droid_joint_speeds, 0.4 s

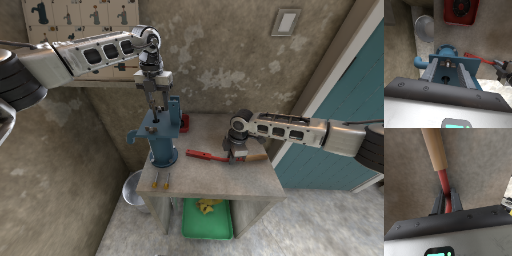R joints 76 31 -96 85 79 -76 -42, 476 -142 15, -1 -1 -100, -99 -15 1, 15. L joints 98 25 -91 68 -84 95 -144, 549 147 224, 0 0 -100, -12 -99 0, 48. Torso joints 354. Base. Head 3 41. Camera 124 4 495, 75 4 -66, 5 -100 0

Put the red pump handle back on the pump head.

[0.12, 0.05, 0.02, 0.14, 0.03, -0.08, 0.06, 1.00, 0.10, -0.03, 0.04, -0.06, 0.05, 0.11, -0.01, 0.57, -0.002, 0.000, 0.000, 0.000, 0.00, 0.00]
